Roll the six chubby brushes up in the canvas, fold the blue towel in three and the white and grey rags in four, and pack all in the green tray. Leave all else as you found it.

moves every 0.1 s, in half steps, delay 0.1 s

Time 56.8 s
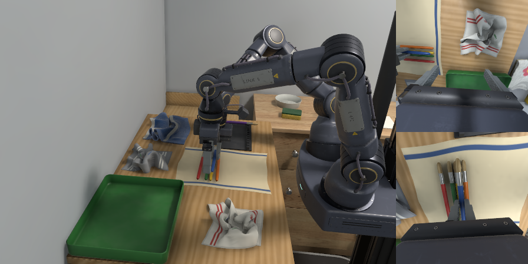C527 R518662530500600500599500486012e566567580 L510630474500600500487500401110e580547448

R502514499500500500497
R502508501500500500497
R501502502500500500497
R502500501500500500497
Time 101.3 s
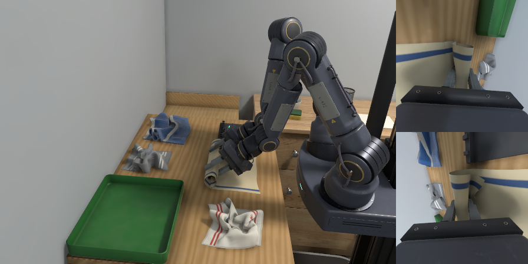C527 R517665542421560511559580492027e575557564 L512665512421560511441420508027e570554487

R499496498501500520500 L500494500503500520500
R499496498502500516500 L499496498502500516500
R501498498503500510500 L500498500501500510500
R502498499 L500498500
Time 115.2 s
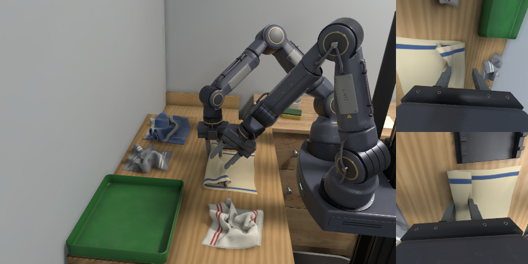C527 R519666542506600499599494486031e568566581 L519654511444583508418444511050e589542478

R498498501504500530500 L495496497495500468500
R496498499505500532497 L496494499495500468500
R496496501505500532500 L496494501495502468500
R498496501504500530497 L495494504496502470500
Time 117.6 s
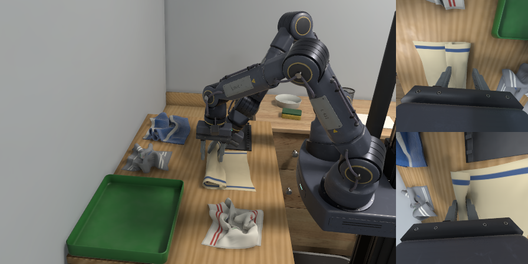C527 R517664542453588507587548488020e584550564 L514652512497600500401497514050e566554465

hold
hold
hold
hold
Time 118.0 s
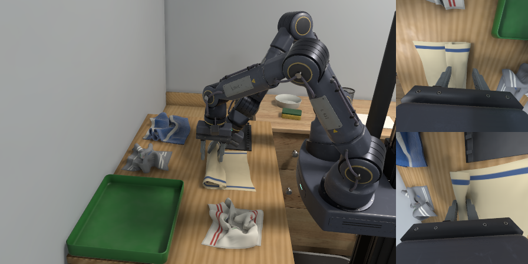C527 R517664542453588507587548488020e584550564 L514652512497600500401497514050e566554465

R502498499500500500497 L504502501500500500497
L506506500
L508516500499500498500
R502500499500500500497 L510522499
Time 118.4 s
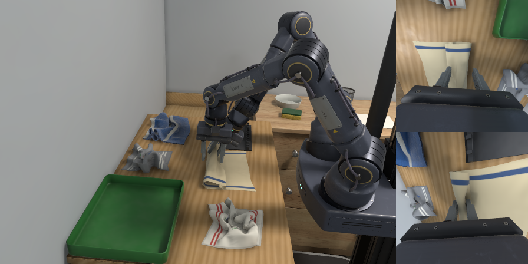C527 R517664542453588507587548488018e584550564 L515653512497600500401497514049e566554465

L512530499499500498497
R502498499500500500497 L512532499499500498500
L510528497499500498497
R501498502501500502497 L508524498
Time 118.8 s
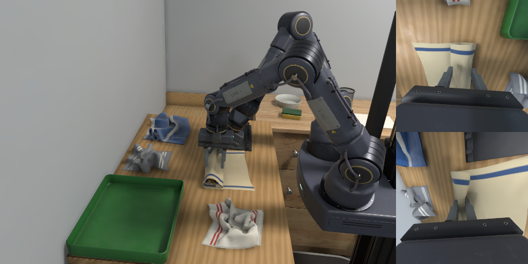C527 R517664542453588507587547488015e584550564 L517660511500600500401500514041e563556467

L506520498500500500497
R502500499500500500497 L504514499
L502514499499500498497
L502516501
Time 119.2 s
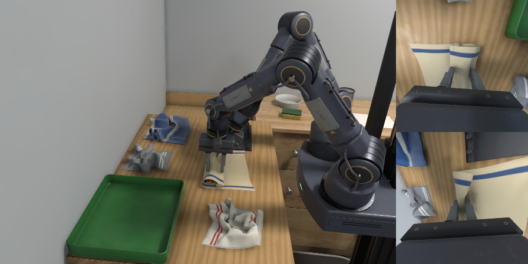C527 R517664542453588507587548488015e584550564 L517663511499600500401499514036e562556467

L502514501500500500496
L504510499
L504506499
L504508499
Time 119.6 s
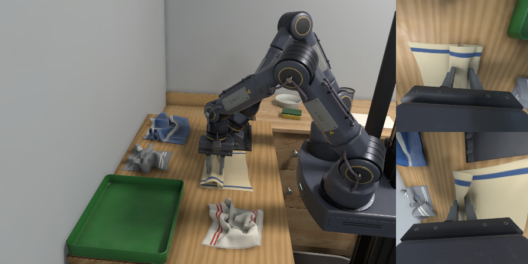C527 R517664542453588507587547488016e584550564 L517665511499600500401499514032e561557468

hold
hold
hold
hold
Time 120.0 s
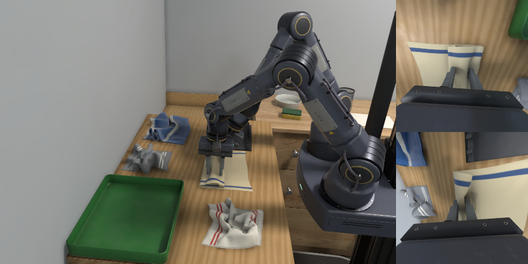C527 R517664542453588507587547489016e584551564 L517666511499600500401499514032e561558468

R501496502498502499526
R501496502497502497500
R501496502498502492500
R500494500498502486500
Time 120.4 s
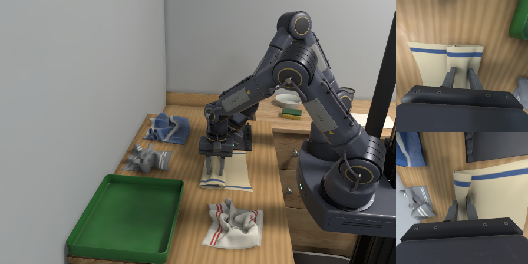C527 R517664542455589507588546488027e583551566 L517666511500600500401500514032e561558468

R502496499497500482500
R504498499496500478500
R504502499496500478500
R504502499496500476500
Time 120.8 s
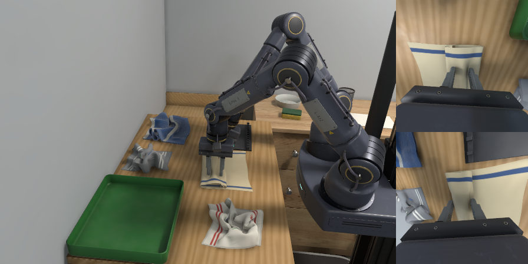C527 R517664542468595505594533486042e581553573 L517666511500600500401500514032e561558468

R504500499496500476500
R504500499496500476500
R504500499498500478500
R504500499498500478500
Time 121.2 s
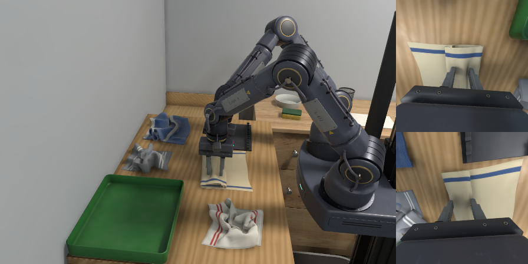C527 R517664542486599502598514486042e575559579 L517666511500600500401500514032e561558468

R502500499497500480500
R502500501498500484500
R502498501499500488500
R504500499500500492500
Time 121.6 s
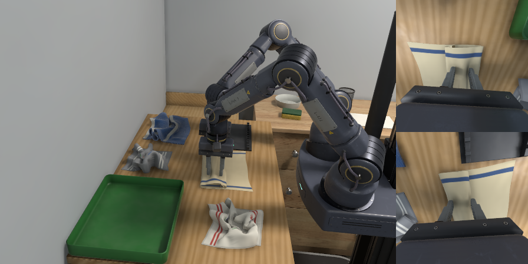C527 R517664542498600500599502486042e572562580 L517666511500600500401500514032e561558468

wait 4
R502498499500500500497
hold
R500500500
hold
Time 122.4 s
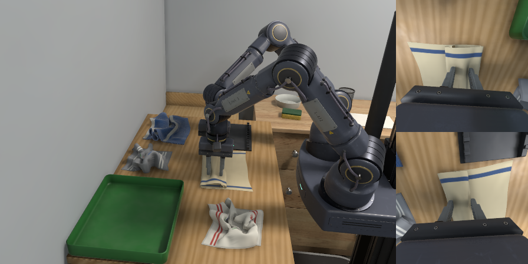C527 R517664542500600500599500486042e571563580 L517666511500600500401500514032e561558468

R501500502500500500497
R502498501500500500497
R502498499
R502498499501500502497
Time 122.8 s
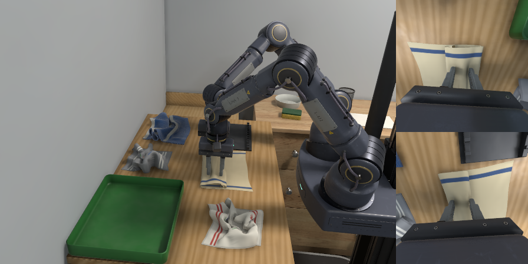C527 R517665542501600500599499486036e570563580 L517666511500600500401500514032e561558468

hold
R502498499500500500497
hold
hold
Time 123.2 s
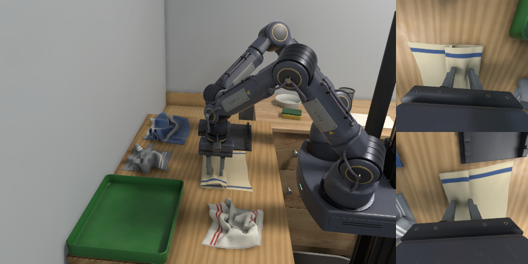C527 R517665542500600500599500486030e571563580 L517666511500600500401500514032e561558468

hold
R502502499 L504500499
R500504500
R498506501500500500503 L502502499
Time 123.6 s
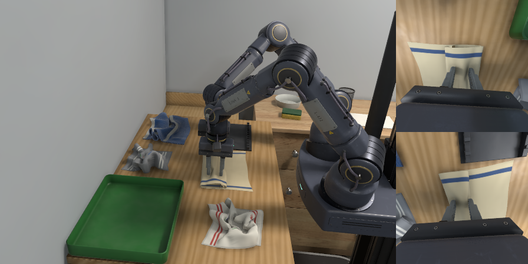C527 R517665542500600500599500486030e570563580 L518666511500600500401500514032e561558468

R498506501 L502502499
R498506501 L504502499
R498506501
R500504500500500500497
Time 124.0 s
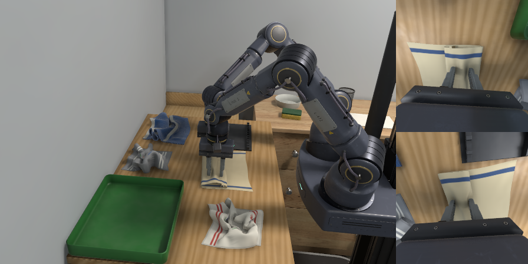C527 R517666542500600500599500486033e569564580 L518667511500600500401500514032e561558468

L502500501
R502500499500500500509
hold
L502500499
